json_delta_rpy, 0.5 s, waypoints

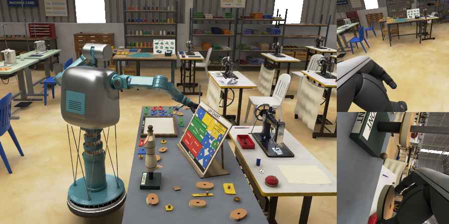R 400 -726 95, -22 -74 -63, 96 -29 2, 35, tips 15 12 124, 15 80 126, 6 44 63. L 538 371 283, 45 -34 -82, -64 -76 -3, 18, tips 15 -24 124, 15 -70 125, 7 -43 74. Base. Camera -1559 -1513 854, 83 45 -33, 48 -88 1

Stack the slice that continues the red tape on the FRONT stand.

{"right": {"position": {"x": -13.4, "y": 25.9, "z": 56.1}, "rotation": {"roll": 1.0, "pitch": 0.2, "yaw": 29.6}, "grip": 0.21, "thumb": {"thumb_x": 0.4, "thumb_y": 12.4, "thumb_z": -1.1}, "index": {"index_x": 0.9, "index_y": -12.9, "index_z": -1.9}, "middle": {"middle_x": 0.0, "middle_y": 0.0, "middle_z": -0.1}}, "left": {"position": {"x": 0.3, "y": 0.2, "z": -0.4}, "rotation": {"roll": 0.0, "pitch": 0.1, "yaw": 0.0}, "index": {"index_x": -0.2, "index_y": 0.1, "index_z": 0.0}, "middle": {"middle_x": 0.0, "middle_y": -0.1, "middle_z": 0.2}}, "base": {"forward": -0.1, "left": 0.0, "turn_left": 0.0}}
